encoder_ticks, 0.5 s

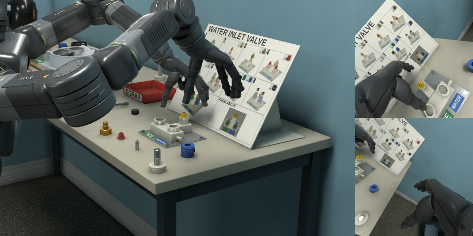R joints 118 53 -84 102 -91 76 -151, 533 -205 202, 0 0 -100, 92 38 0, 96, tips 15 -12 123, 21 106 124, 4 106 125, -13 107 122, -28 104 102. L joints 122 36 -106 111 70 -73 80, 531 107 92, 0 0 -100, -100 -1 0, 96, tips 15 11 123, 23 -105 124, 6 -106 125, -10 -40 66, -22 -39 60. Torso joints 197. Camera 261 -1452 564, 15 94 -31, 99 -16 1
3395,2650,1092,3206,1014,2914,332,96,15,-12,123,21,106,124,4,106,125,-13,107,122,-28,104,102,3430,2454,844,3306,2845,1221,2959,96,15,11,123,23,-105,124,6,-106,125,-10,-40,66,-22,-39,60,197

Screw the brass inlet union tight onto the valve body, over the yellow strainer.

3396,2649,1093,3206,1015,2915,331,96,15,-12,123,21,106,124,4,106,125,-13,107,122,-28,104,102,3511,2396,857,3464,2962,956,3419,54,15,-18,124,23,-83,126,6,-82,125,-10,-40,66,-21,-39,59,196
